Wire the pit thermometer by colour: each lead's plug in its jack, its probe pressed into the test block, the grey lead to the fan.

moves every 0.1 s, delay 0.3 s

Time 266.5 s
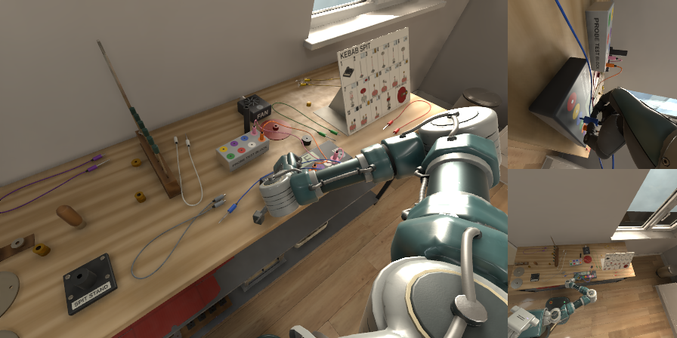C550 R530634358572559536456500590001t518534606i519556608m507545563r490544555l478542550e580566317

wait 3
R500502498
R500503498t503521487i504480485r500499501l501500501
R500505497499499500500t503524484i505477481
R500506497t504525483i506476480
R501507497r500500499
R500506497i506475480
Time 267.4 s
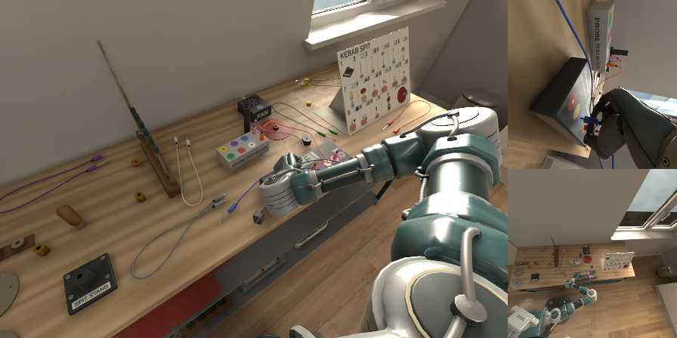C550 R530635358572560536455500589001t518535606i519557608m507545563r490543556l478542551e580566317

R500507496
R500507497
R500508497
R501508497
R501507497
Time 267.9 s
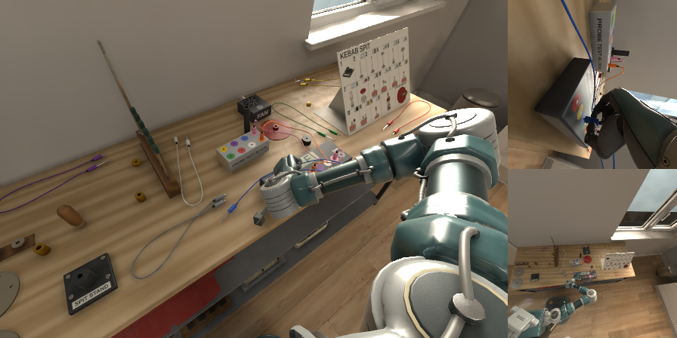C550 R530636358572560536455499589001t517535606i518557608m507545563r490543556l478542551e580567317

R500507496499500499500
R500508496
R500509496
R500510496
R501511496
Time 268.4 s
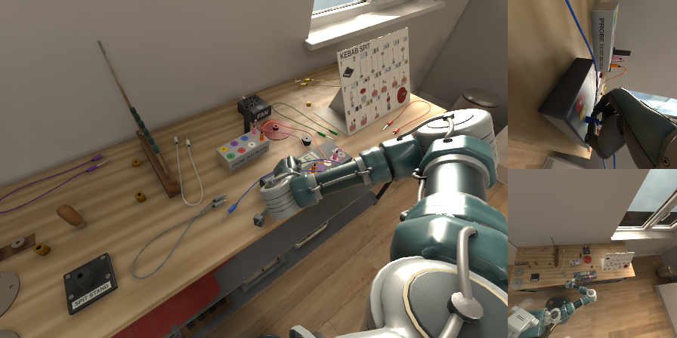C549 R530638358572560536455499590001t517536606i518557608m507545563r490543556l478542551e579567318

hold
R501511497
hold
hold
R500505497t505519489i505479486
R500501498t502507497i502492496
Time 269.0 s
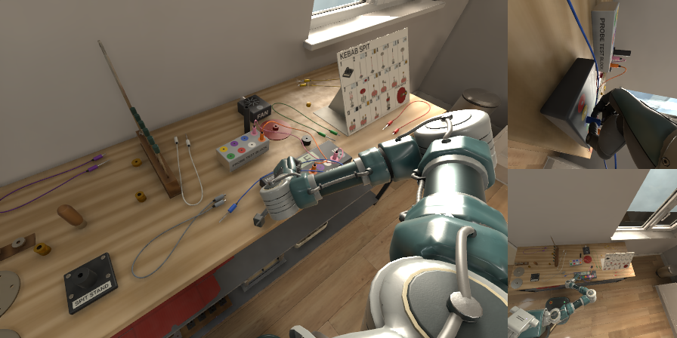C549 R530638359572560536456499590000t515536605i518558608m507545563r490543556l478542551e579568318

R500501498t500499500i500500499
Rt500498500i500501500
R500501498t500498500i499502500
Rt500497500i500502500
R499497498t500494501i499507499m500499502r500499501l500499501
